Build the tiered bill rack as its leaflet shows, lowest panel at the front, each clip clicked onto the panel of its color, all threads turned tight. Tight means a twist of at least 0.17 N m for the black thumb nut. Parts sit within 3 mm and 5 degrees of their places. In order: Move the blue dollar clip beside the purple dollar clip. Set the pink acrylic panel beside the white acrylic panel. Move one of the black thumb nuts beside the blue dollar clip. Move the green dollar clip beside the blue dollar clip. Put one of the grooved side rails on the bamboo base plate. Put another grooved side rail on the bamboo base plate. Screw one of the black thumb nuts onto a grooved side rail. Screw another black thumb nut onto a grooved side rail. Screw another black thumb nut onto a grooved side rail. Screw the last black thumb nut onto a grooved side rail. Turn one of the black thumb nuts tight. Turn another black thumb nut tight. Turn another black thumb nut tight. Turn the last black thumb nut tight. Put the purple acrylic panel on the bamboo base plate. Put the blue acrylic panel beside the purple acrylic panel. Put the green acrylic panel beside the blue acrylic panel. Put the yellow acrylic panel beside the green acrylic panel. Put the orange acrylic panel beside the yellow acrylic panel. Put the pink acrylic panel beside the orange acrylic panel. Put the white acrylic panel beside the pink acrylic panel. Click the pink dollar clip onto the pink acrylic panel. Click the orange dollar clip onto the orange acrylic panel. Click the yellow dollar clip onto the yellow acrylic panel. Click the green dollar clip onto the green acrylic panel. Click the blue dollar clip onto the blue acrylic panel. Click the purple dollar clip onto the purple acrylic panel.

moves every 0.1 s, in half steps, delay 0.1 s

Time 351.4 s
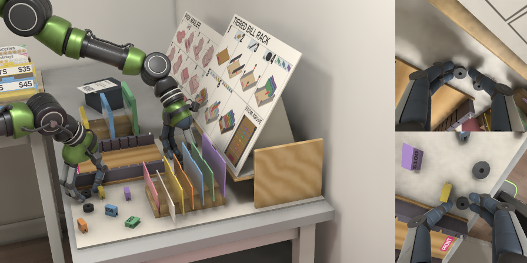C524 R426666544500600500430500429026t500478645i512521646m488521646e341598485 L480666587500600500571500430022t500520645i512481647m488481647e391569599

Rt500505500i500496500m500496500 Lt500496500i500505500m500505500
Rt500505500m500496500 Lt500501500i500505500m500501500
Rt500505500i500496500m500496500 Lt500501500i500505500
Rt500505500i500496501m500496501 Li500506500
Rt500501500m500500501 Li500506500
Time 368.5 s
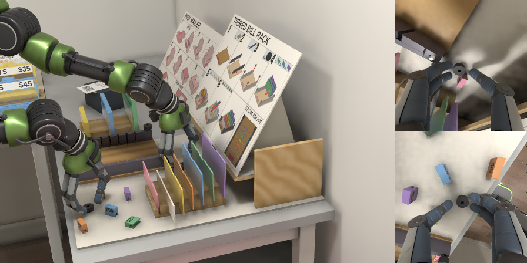C524 R430665528500600500430500429031t500476646i512523647m488524647e336600487 L482665576511599489570500571031t500525646i512476647m488476647e385577586

hold
hold
hold
Rt500506500i500495500m500495500 Lt500494500i500506500m500505500
hold
Ri500495500m500495500 Lt500494500m500505500
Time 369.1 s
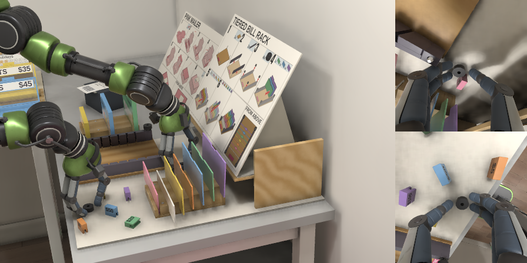C524 R430666528500600500430500429024t500479646i512521647m488521647e336600487 L482665576511599489570500571025t500521646i512477647m488479647e386576586

Rt500506500i500495500m500494500 Lt500494499i500507499m500505500
Rt500506500i500495500m500495500 Lt500494500i500507499m500505500
Rt500501500i500495500m500499500 L498500502t500497500i500507499m500505500
Ri500498500 Lt500501500i500506500m500500499
Rt500507497i500496498m500493497 Lt500498499i500501500m500502499
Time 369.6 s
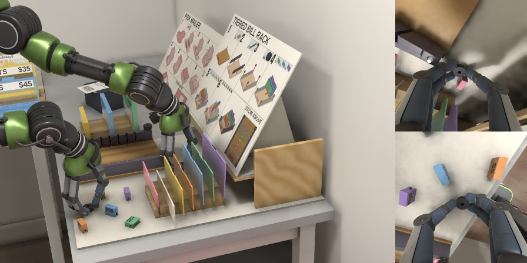C524 R430666528500600500430500429018t500482646i512516647m488518647e336600487 L482665576512599489570500571017t500517646i512484647m488482647e385576586

Rt500514494i500493497m500489496 Lt500492497i500504498m500506498
Lt500485495i500508497m500511497
Ri500493497 Li500508497
Rt500511496i500492497 Lt500488495
Rm500489496
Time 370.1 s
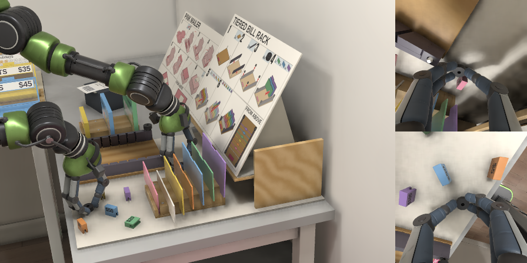C524 R430666528500600500430500429015t500485645i512515646m488518647e336600487 L482665576512599489570500571014t500514645i512484646m488482647e385576586

hold
Li500509497m500511496
hold
hold
hold
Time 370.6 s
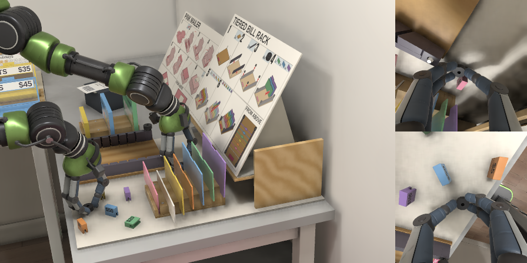C524 R430666528500600500430500429015t500485645i512515646m488518647e336600487 L482665576512599489570500571014t500514645i512485646m488482647e385576586

L498494502
L498486502
L498468502
L496442501
L483424504500496500500
L465418510500488500500
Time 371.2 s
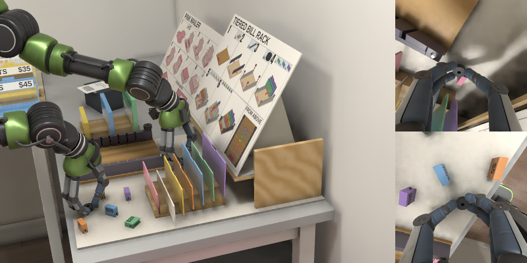C524 R430666528500600500430500429015t500485645i512515646m488518647e336600487 L482661576512599489570500571014t500514645i512484646m488482647e383579587

R498494502 L435428520500478500500t500488495i500510496m500512496
R498486502 L406448531500466500500t500487495i500511496m500513496
R498466502 L378468540500458500500t500485494i500512495m500515495
R498440502 L363484546500452502500
R498412502 L355492549500448502500
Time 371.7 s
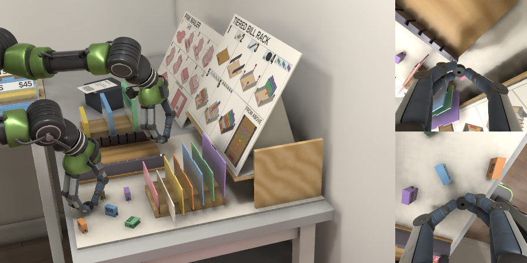C524 R430662528500600500429500429015t500485645i512515646m488518647e335600487 L465647582514599492553499585013t500514645i512485646m488482647e360593591

R498386502 L351496550500446502500
R505380507500490500500 L351498550500446500500
R514390518500478500500m500488496 L351498550500446500500
R528420536498458500500t500513495i500490496m500487495 L353496550500446502500
R544456556498436502500t500515495i500489496m500486495 L353496550502446502500
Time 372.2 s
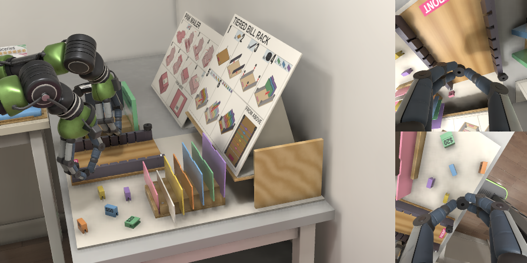C524 R431641529501600500433501426015t500485645i512515646m488518647e338600488 L436646591517599496520500598013t500514645i512485646m488483647e340600595

R558488572498418502500 L363500546502450502500
R567506581500406502500 L378504540502456502500
R570514585502400500500t500515494i500489496m500485495 L408508531500466502500
R572518587502398500500 L437512522500476502500
R572520587502398500500 L464512512t500488495i500510496m500513495
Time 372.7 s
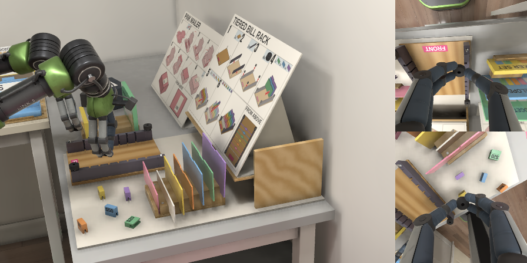C524 R443638544500600499487499401014t500485645i512515646m488518647e362602497 L408646601516599502485500599013t500514645i512485646m488483647e318602600

R572518587500398500500 L483512506502494500500t500490496i500508497m500511496
R570518587500398500500 L494508501
R570518587502398500500
R565520580502406500500
R558520572502416500500
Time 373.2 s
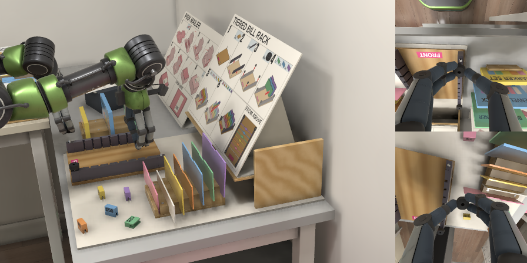C524 R461643565500600499566499425014t500485645i512515646m488518647e398589516 L404648603516599504479499598014t500514645i512485646m488483647e315602601

R542520555500436500500
R526518535500456500500
R512516518500476500500
R503512506
R500508502
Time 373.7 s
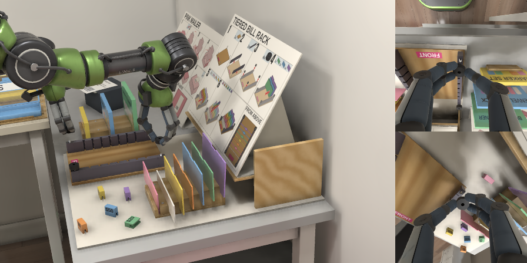C524 R469647575500600499590500456014t500485645i512515646m488518647e410577525 L404648603516599504479499598014t500514645i512485646m488483647e314602601

hold
hold
hold
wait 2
R496498498
R497498496 L498500498
